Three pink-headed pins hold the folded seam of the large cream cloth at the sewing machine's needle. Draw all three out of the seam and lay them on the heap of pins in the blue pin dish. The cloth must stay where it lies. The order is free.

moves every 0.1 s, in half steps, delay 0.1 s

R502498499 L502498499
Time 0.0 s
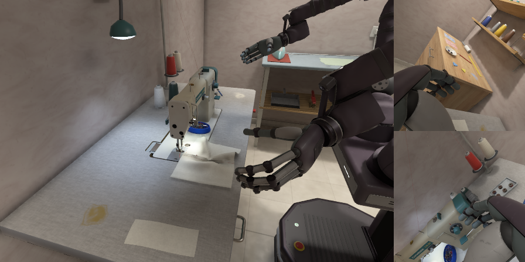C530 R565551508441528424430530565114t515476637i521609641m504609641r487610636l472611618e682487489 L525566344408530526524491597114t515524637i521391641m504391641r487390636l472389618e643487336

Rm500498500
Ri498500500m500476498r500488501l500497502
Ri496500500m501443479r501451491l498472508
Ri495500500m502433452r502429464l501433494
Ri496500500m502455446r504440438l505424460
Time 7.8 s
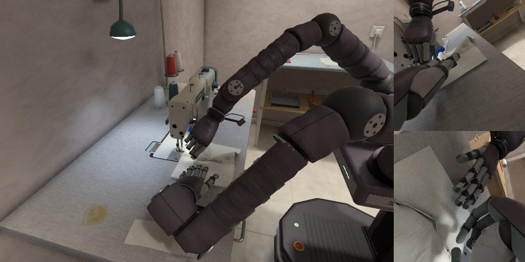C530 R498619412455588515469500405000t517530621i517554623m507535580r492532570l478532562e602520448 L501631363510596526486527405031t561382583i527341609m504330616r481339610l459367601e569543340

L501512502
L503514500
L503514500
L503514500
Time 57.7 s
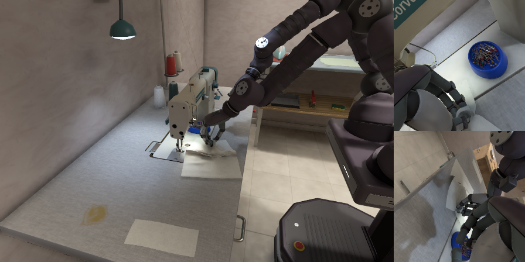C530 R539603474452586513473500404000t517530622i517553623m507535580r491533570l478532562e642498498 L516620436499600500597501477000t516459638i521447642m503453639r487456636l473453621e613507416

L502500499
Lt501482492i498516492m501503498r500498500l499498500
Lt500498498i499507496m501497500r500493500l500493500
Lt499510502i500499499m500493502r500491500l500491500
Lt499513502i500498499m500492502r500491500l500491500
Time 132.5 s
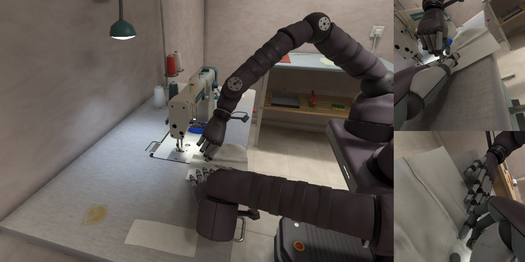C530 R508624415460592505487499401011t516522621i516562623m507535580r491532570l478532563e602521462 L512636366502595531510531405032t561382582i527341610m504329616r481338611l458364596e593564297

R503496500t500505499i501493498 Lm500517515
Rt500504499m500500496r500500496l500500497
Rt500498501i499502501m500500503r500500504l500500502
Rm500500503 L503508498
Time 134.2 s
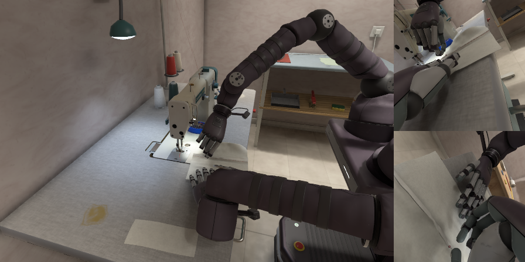C530 R508619414460592505487499401001t517529622i517555623m507535580r491532570l478532563e603518460 L512636366502595531510531405032t561382582i527341610m504329617r481338611l458364596e593563297

Rt500501499i501496498m500500497r500500498l500500498
Rt500499500i500499499m499500500r499500500l500500499
Rt500502500i500497499m500500499r500500499l500500499
R503500500t500501501i499501501m500500502r500500501l500500501
R504506502i500501501 Lm499516514
R507512502501500502500
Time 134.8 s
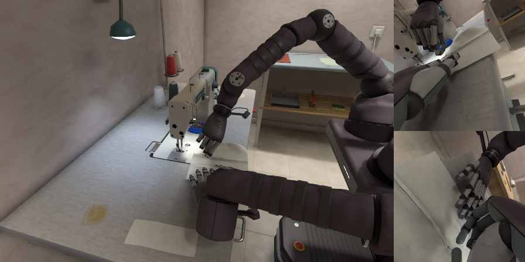C530 R508619413460592505487499401000t517530621i517552622m507535579r491532569l478532562e603518460 L512636366502595531510531405032t561382582i527341610m504330617r481338611l458364596e593563297

R507516502
R506514501
R504510502 Lm500516515
R501506502
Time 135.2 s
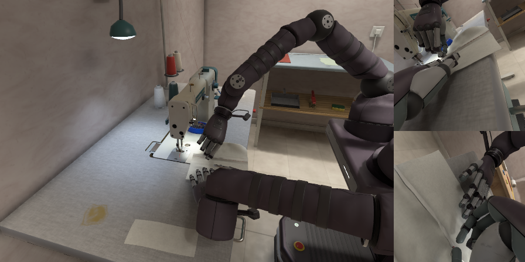C530 R509622414459591505487500401000t517531622i517554623m507535580r491532570l478532563e603519461 L512636366502595531510530405031t561382582i527341610m504330616r481338611l458364596e593563297

R501504502
Lm500516516
hold
Lm500516515
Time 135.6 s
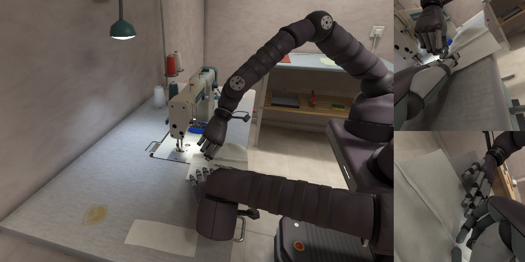C530 R509623414459591505487500401000t517531622i517554623m507535580r491532570l478532563e602520461 L512636366502595531510530405032t561382582i527341610m504329616r481338611l458364596e593563297

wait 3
R501496502t501504500i501495500
hold
Ri500495500
Rt500502500i500495500
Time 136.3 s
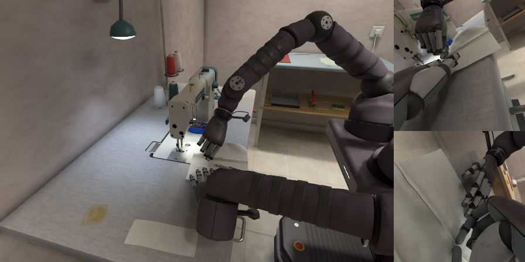C530 R509623414459591505487500401000t517533622i518550623m507535580r491532570l478532563e602519461 L512636366502595531510530405032t561382582i527341610m504330616r481338611l458364596e593563297

Rt500502500 Lm500515515
Rt500499500i500499500
Rt500500498i501497497m500500499r500500499
Rt500503497i501495496m500500497r500501497l500501497
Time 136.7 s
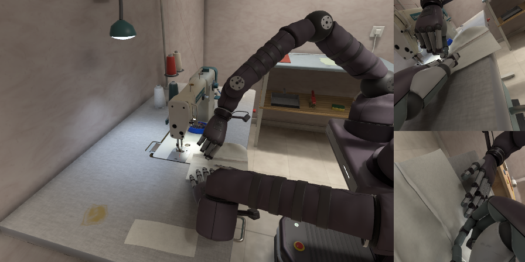C530 R509623414459591505487500401000t517534622i517548624m507535580r491532570l478532563e602519461 L512636366502595531510530405032t561382582i527341610m504329616r481338611l458364596e593563297

Rt500506497i501493496m500500496r500500496l500500497
Ri501494497m500500496r500500496l500500497
Rm500500496r500501496l500501497 Lm499516515
R503498500m500500496r500501496l500501497
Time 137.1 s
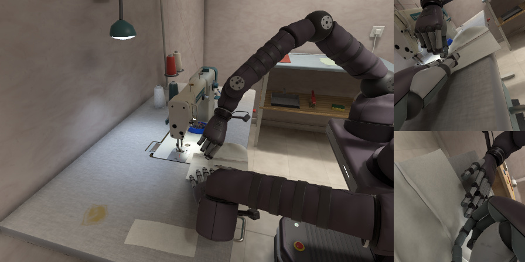C530 R509623414459591505487500401000t517533621i518547623m507535576r491532566l478532560e602519461 L512636366502595531510530405032t561382582i527341610m504329616r481338611l458364596e593563297

R507496500m500500496r500501497l500501497
R510496500m500500496r500501497l500501497
R513496498
R516494501m500500496r500501497l500501497
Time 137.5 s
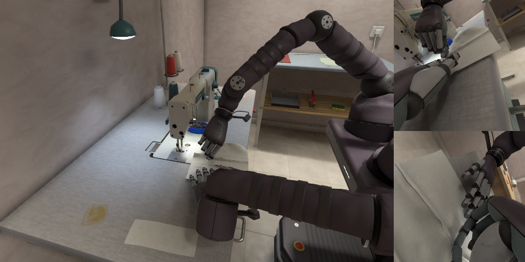C530 R509622414459591505487500401000t517533621i518547623m507535570r491534561l478534555e603519461 L512636366502595531510531405032t561382582i527341610m504330617r481338611l458364596e593563297

R518492507 Lm500515514
R519488516t501506498m500501498r500501498l499501498
R521484522
R525482524m500502499r500502499l499501499
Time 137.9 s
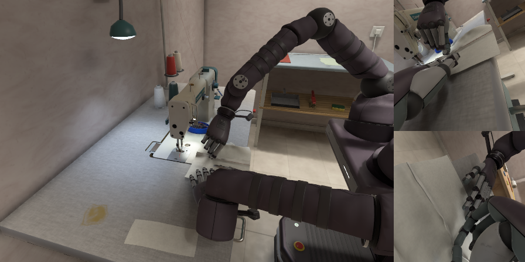C530 R512622414459591505487500401000t517533621i518547623m507535567r491535559l478534553e604517462 L512636366502595531510531405032t561382582i527341610m504329616r481338611l458364596e593563297

R526480526
R526482526
R525482524
R520486517
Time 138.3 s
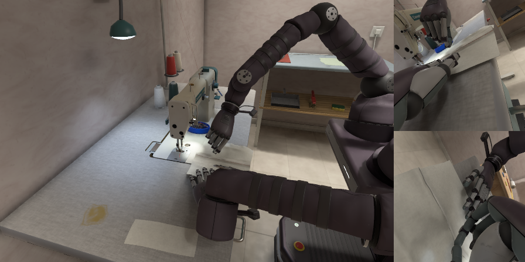C530 R515619418459591505487500401000t517533622i518547623m507537566r491537558l477535552e607513466 L512636366502595531510531405032t561382582i527341610m504329616r481338611l458364596e593563297

hold
hold
hold
R501500502
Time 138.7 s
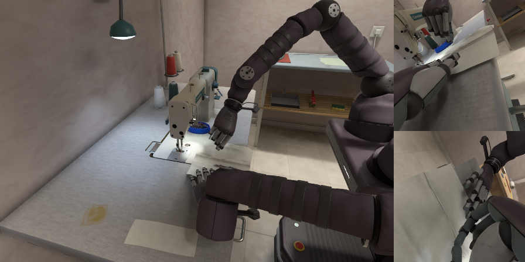C530 R518617420459591505487500401000t517533622i518547623m507537566r491537558l477535552e609511468 L512636366502595531510530405032t561382582i527341610m504329616r481338611l458364596e593563297

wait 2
Lm499515514
R500496510501502502500
R499494526502504506500
R496492552502510513500
R493490579505514521500
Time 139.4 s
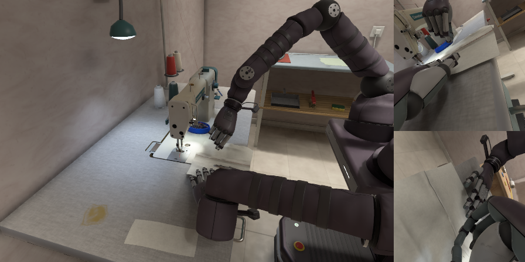C530 R517617422459591506486500401000t517533622i518547623m507537566r491537558l477535552e610511468 L512636366502595531510530405032t561382582i527341610m504329616r481338611l458364596e593563297

R490488601506518525500
R489486610507518527500
R486486614507518527500
R481490613506518525500
